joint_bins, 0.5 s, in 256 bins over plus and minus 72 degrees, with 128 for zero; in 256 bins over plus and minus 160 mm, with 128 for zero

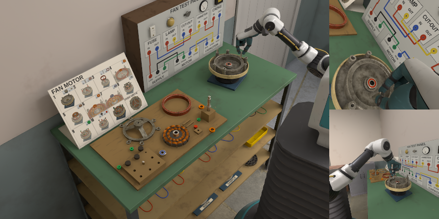R joints 26 44 108 54 -87 -4, 518 -377 178, 5 2 -100, 94 34 5, 0, tips 16 37 124, 16 56 126, 7 45 63, -10 43 56, -22 42 50. Torso joints 344. Base. Camera -12 1006 1098, 44 -59 -67, -82 -57 -4

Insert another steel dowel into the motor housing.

128 128 128 128 128 128 0 128 128 128 128 128 128 128 128 128 128 128 128 128 128 128 128 125 114 124
